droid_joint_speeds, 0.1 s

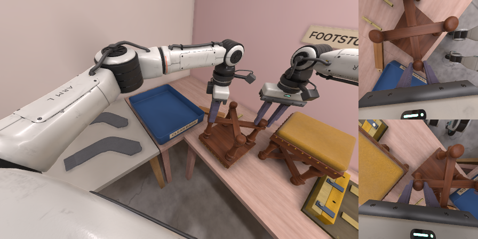R joints 105 23 -114 62 -69 81 33, 591 -193 939, 0 0 -100, -3 100 0, 36. L joints 95 4 -94 57 96 -90 -29, 558 17 939, 0 0 -100, -99 -15 0, 36. Torso joints 343. Base. Camera 146 27 1313, 66 23 -72, 33 -94 0

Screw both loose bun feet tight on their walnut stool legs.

[0.11, 0.04, -0.15, 0.16, 0.07, -0.16, 2.16, 0.80, -0.06, 0.02, 0.13, 0.05, -0.12, -0.07, -2.06, 1.00, -0.004, 0.000, 0.000, 0.00]
